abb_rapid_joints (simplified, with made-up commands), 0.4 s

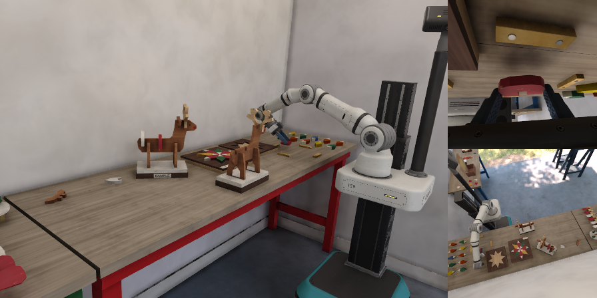R joints 103 64 55 -23 104 -27, -147 -541 50, -22 71 -67, -95 -30 0, 62. Torso joints 434. Base. Camera 1565 370 490, -75 -61 -26, -64 77 5
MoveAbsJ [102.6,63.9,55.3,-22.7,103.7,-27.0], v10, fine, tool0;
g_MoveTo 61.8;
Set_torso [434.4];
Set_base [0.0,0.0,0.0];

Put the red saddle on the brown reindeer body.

MoveAbsJ [102.7,62.9,55.4,-22.8,104.8,-27.5], v40, fine, tool0;
g_MoveTo 51.8;
Set_base [-0.1,0.0,0.0];
